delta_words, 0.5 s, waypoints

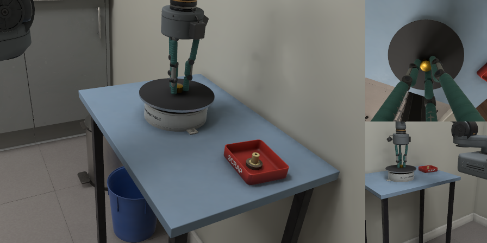R 15 387 893, 0 100 0, 99 0 10, 28. Camera 477, 4 48 87, 100 -7 0

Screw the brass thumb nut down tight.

R right 0 cw 50 close 8
